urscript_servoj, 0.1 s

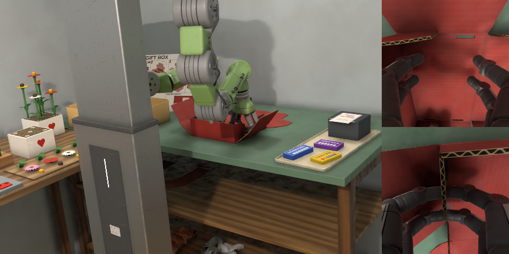R joints -17 -9 30 85 136 123 68, 464 -83 23, 11 2 -99, 7 100 2, 0, tips 18 -8 129, 18 6 130, -18 5 129, -18 -6 129. L joints -15 -10 52 58 135 127 -33, 477 89 38, -3 0 -100, 100 -6 -3, 70, tips 18 47 147, 18 -39 148, -18 -50 147, -18 43 147. Torso joints 720. Base. Camera -1069 -1141 629, 72 63 -29, 63 -77 -9
servoj([-0.3002, -0.1526, 0.5192, 1.4784, 2.3762, 2.1554, 1.1856]) # right
rq_move(255) # right
set_thumb([0.018, -0.008, 0.129]) # right
set_index([0.018, 0.006, 0.130]) # right
set_middle([-0.018, 0.005, 0.129]) # right
set_ring([-0.018, -0.006, 0.129]) # right
servoj([-0.2667, -0.1772, 0.9128, 1.0165, 2.3536, 2.2230, -0.5794]) # left
rq_move(114) # left
set_thumb([0.018, 0.047, 0.147]) # left
set_index([0.018, -0.039, 0.148]) # left
set_middle([-0.018, -0.050, 0.147]) # left
set_ring([-0.018, 0.043, 0.147]) # left
set_torso([0.720])
set_base([0.000, 0.000, 0.0000])

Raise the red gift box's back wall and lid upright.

servoj([-0.3036, -0.1603, 0.5112, 1.4865, 2.3828, 2.1373, 1.2016]) # right
set_thumb([0.018, 0.007, 0.118]) # right
set_index([0.018, -0.018, 0.111]) # right
set_middle([-0.018, -0.018, 0.112]) # right
set_ring([-0.018, 0.016, 0.113]) # right
servoj([-0.2682, -0.2002, 1.0731, 0.9704, 2.2203, 2.4331, -0.7090]) # left
rq_move(102) # left
set_index([0.018, -0.046, 0.147]) # left
set_middle([-0.018, -0.047, 0.147]) # left
set_ring([-0.018, 0.046, 0.147]) # left
set_base([0.000, 0.000, 0.0001])
